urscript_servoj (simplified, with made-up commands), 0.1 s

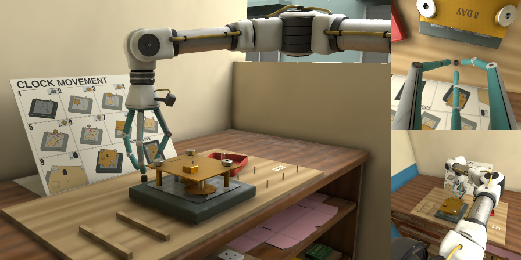R joints 103 11 -99 71 98 -84 -11, 709 3 53, 0 0 -100, 34 94 0, 30, tips 0 -21 199, 19 11 200, -18 11 200. Torso joints 257. Base. Camera 31 577 320, 65 -73 -20, -75 -67 0
servoj([1.7945, 0.1991, -1.7354, 1.2424, 1.7100, -1.4714, -0.1907])
rq_move(212)
set_thumb([0.000, -0.021, 0.199])
set_index([0.019, 0.011, 0.200])
set_middle([-0.018, 0.011, 0.200])
set_torso([0.257])
set_base([0.000, 0.000, 0.0000])

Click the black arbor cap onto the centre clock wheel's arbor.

servoj([1.7918, 0.1986, -1.7368, 1.2425, 1.7074, -1.4684, -0.1901])
set_index([0.018, 0.011, 0.200])
set_middle([-0.018, 0.011, 0.199])
set_base([0.000, 0.000, -0.0002])
